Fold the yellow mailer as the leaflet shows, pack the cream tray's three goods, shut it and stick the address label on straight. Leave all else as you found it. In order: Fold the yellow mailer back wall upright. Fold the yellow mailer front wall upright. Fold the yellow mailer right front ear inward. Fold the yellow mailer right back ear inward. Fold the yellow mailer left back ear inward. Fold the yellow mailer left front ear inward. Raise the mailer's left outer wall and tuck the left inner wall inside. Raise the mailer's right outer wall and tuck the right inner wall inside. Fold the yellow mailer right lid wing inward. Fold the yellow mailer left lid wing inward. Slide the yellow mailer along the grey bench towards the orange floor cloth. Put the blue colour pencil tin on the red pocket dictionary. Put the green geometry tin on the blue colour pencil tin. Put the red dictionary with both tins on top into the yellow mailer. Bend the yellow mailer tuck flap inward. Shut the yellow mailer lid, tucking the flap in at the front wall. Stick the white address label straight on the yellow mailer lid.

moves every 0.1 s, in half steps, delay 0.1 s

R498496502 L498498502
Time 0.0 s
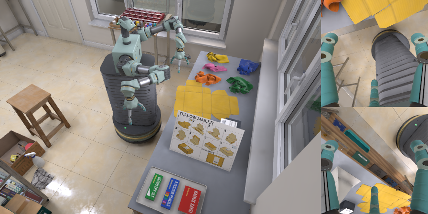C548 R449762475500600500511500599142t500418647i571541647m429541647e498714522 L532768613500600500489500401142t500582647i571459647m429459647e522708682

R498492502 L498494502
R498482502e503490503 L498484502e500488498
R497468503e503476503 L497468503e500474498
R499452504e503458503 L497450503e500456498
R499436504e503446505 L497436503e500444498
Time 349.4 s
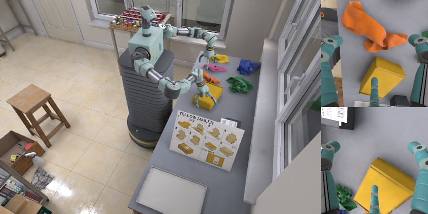C548 R580783521538589475432545557135t500423647i564537647m435537647e513717484 L594774624500600500594500535130t500577646i561465646m439465647e573735689

R492496482480480459500t500509500i490494500m509494500 L538514402500544500500t500490500i489506500m511506500
R492498480480480459500t500509500i489494500m510494500 L541514396500548500500t500491500i489506500m511506500
R493498478479480456500t500509500i489494500m510495500 L541514396498548498500t500492500i489506500m511506500e517514387
R495500476479480456500t500508500i489494500m510495500 L541514398498548498500t500492500i489506500m510506500
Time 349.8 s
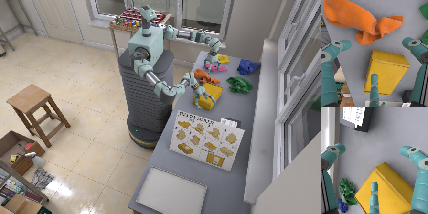C548 R580782518560575472439565545109t500433647i552530647m447530647e506722479 L600777610499600500599501513103t500565647i548472646m451472647e577737675

R495502474479480456500t500508500i490494500m510495500 L541514398498548498500t500491500i489506500m510506500
R498506471479480456500t500508500i490494500m510494500 L541516398498548498500t500490500i490506500m510506500
R501510467479480456500t500509500i490494500m510494500 L541516396500548500500t500490500i490506500m510506500e491512373
R504514462479480456500t500510500i490494500m510494500 L542516394500548500500t500490500i490506500m510506500e486504366
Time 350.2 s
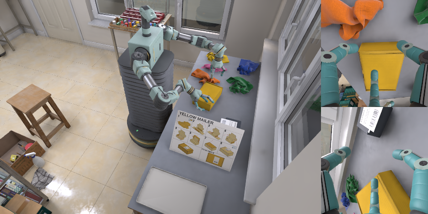C548 R580783513578556472452582531085t500442647i540523647m458524647e497730475 L607779594500600500599500487077t500554647i536479646m463479647e578740657

R506520456479480456500t500510500i490494500m510494500 L542516394500548498500t500490500i490506500m510506500
R512530443479480456500t500509500i490494500m511494500 L537514406498544498500t500488500i490506500m510506500
R517544430479480456500t500512500i490494500m511494500 L529512424498538498500t500488500i496502500m509505500
R528560412479478456500t500512500i494497500m510494500 Lt500488500i496503500m505503500
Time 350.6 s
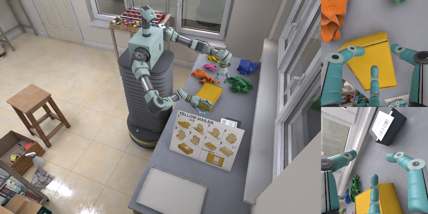C548 R582786506591534476470594518059t500454647i528516647m470517647e487737472 L614782578499600500593501463050t500541647i525486647m474485647e576740637

R533572405478478458500t500512500i496497500m505497500e483554513 L506500483t500488500i497502500m503502500
R529568412479480465500t500513500i497498500m504497500e498552520 Lt500494500i499501500
R523554433484484472500t500507500i499499500m502499500e509546523 Lt500493498i489506496m511506496
R513532460t500505498i492496497m508495497 L497496505500498500500t500497500i499501500m501500500
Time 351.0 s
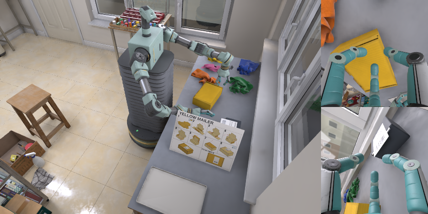C548 R588796492598511483490599506038t500470647i522513647m478513647e483744473 L616783573500600500590500456037t500529647i522487646m479488647e575739629

R506516481494494490500t500504500i499499500m501499500 Lt500493498i493504497m507504497
Rt500506498i494497498m506496497 Lt500485495i485509492m515508492
Rt500511496i489494495m512493494 Lt500499500i500500501m499500500
Rt500501500i499500500m500501500 Lt500503502i507496503m492496503
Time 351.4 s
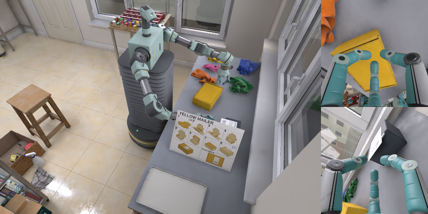C548 R589800488599505486495600502027t500476646i518510645m483510645e483748475 L616783574500600500590500456011t500518643i510494641m491494642e575739630

Rt500498502i505503502m494504502
Lm493496503
Rm495503502 Li503498501
R499494504m498501501 L497496505
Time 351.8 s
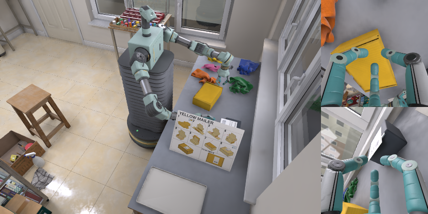C548 R589800488599505486495600502030t500476647i519511646m480511646e483748475 L616783574500600500590500457031t500524646i520489646m480489646e575739629

L498496508
hold
R500494502
hold
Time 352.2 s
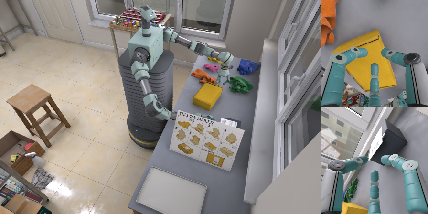C548 R589799488599505486495600502032t500476647i520512646m479512646e483748475 L616783574500600500590500457032t500524646i521488646m479488647e575739630

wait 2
R523498499
R548500496
R567500492 L497496503
R570500489
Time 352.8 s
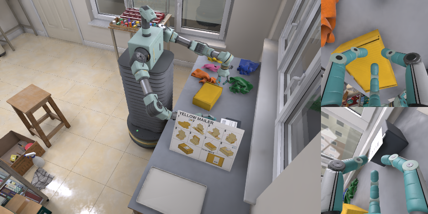C548 R592799488599505486495600502032t500476647i520512646m479512646e485748476 L616783574500600500590500457032t500524646i521488646m479488647e575739630

R562500489
R549498490
R532496493
hold
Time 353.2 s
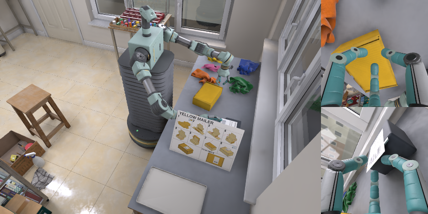C548 R602800486599505487495600502032t500476647i521512646m479512646e493750480 L616783574500600500590500457032t500524646i521488646m479488647e575739630

hold
hold
hold
Rt500504500i497498500m503498500
Rt500505500m504498500
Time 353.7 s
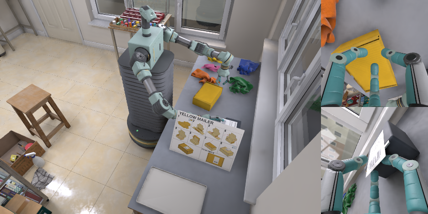C548 R604800485599505486495600502032t500476647i521512646m479512646e494750481 L616783574500600500590500457032t500524646i521488646m479488647e575739630

Rt500505500i496498500m504498500
Rt500505500i496498500m504497500
Rt500505500i496498500m504497500
Rt500505500i496498500m504497500
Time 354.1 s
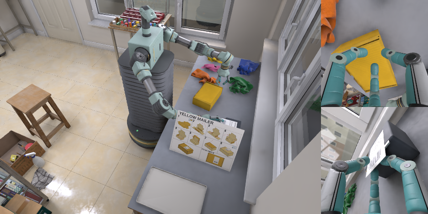C548 R604800485599505486495600502022t500482647i517510646m483510647e494750481 L616783574500600500590500457032t500524646i521488646m479488647e575739630

Rt500505500i496498500m504498500
Rt500505500i496498500m505498500
Rt500505500i496497500m505498500
Rt500505500i496497500m505497500
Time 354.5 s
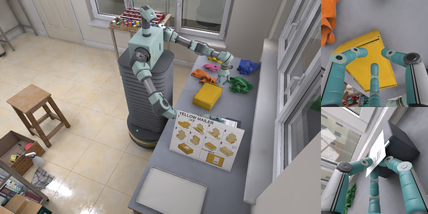C548 R604800485599505486495600502011t500488647i512508646m488507647e494750481 L616783574500600500590500457032t500524646i521488646m479488647e575739630

Rt500505500i496497500m505497500
Rt500501500i496497500m505497500
Rt500500499i498499500m505496499
Rt500505497i496497497m504497496
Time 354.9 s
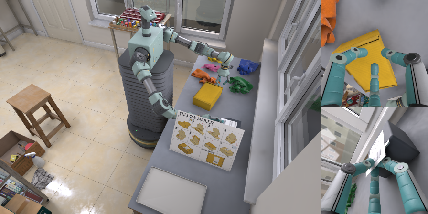C548 R604800485599505486495600502003t500491648i509505647m492505648e494750481 L616783574500600500590500457032t500524646i521488646m479488647e575739630

Rt500509496i494496496m507496495
Rt500508497m507496495
hold
Rm506495496
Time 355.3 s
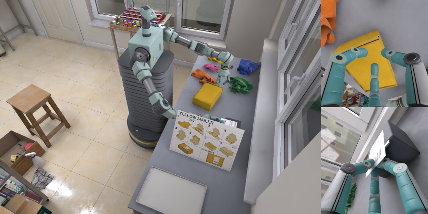C548 R604800485599505486495600502000t500492647i507505646m494505647e494750481 L616783574500600500590500457032t500524646i521488646m479488647e575739630

hold
hold
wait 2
R497498503
hold
